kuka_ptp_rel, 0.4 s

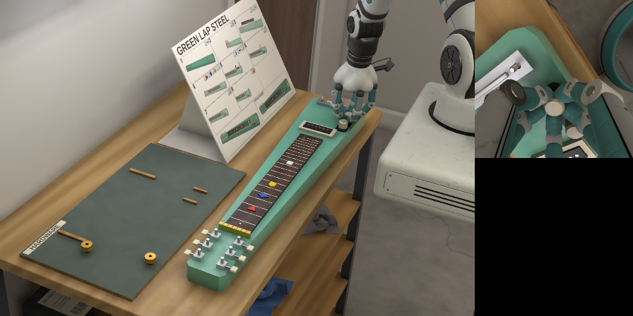R joints 50 44 112 0 19 -140, 382 -379 63, 6 -7 -100, 0 100 -7, 17, tips 0 -16 147, 16 -6 146, 10 13 146, -10 13 146, -15 -5 146. Torso joints 811. Base. Camera -56 1243 976, 35 -77 -54, -90 -44 4

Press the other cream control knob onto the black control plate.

PTP_REL {A1 -0.05, A2 0.32, A3 -0.19, A4 -0.02, A5 -0.14, A6 0.07}
GRIP(0.8)
SET_thumb({thumb_x 0.0, thumb_y 14.0, thumb_z -10.0})
SET_index({index_x -18.0, index_y 5.6, index_z -14.6})
SET_middle({middle_x -10.9, middle_y -14.7, middle_z -14.5})
SET_ring({ring_x 10.5, ring_y -14.8, ring_z -14.7})
SET_little({little_x 17.6, little_y 6.2, little_z -14.6})
